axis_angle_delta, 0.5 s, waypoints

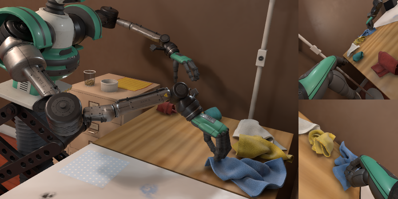R 710 -159 220, 19 -4 -98, 96 -18 19, 0, tips 15 49 121, 21 55 125, 4 55 125, -13 51 122, -28 53 110. L 522 372 295, 28 -20 -94, -77 54 -34, 96, tips 15 13 123, 21 -105 124, 4 -106 125, -13 -107 121, -27 -101 104. Base. Camera 694 -1023 670, -22 92 -33, 97 25 7

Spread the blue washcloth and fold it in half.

right position: -0.1 0.1 0.7; thumb: 0.2 1.0 -0.4; index: -0.1 -1.0 -0.4; middle: 0.1 -0.3 -0.2; ring: 0.0 0.0 0.0; little: 0.0 0.0 0.0
left position: 0.0 0.0 0.0; thumb: 0.0 0.0 0.0; index: 0.0 -0.1 0.0; middle: 0.0 0.1 0.0; ring: 0.0 0.0 0.0; little: -0.1 -0.3 -0.2
base: 0.0 0.0 0.0
